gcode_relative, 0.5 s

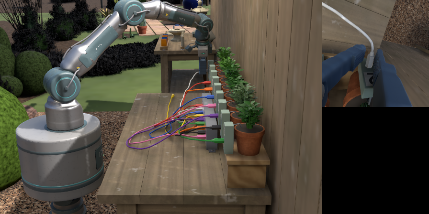R 641 401 142, 3 31 -95, 6 95 31, 22. Base. Camera 425 -1588 610, 0 95 -31, 100 -1 -3

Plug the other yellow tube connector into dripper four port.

G91 G1 X-54.7 Y7.3 Z20.2 A-1.2 B0.0 C15.1 S22.1
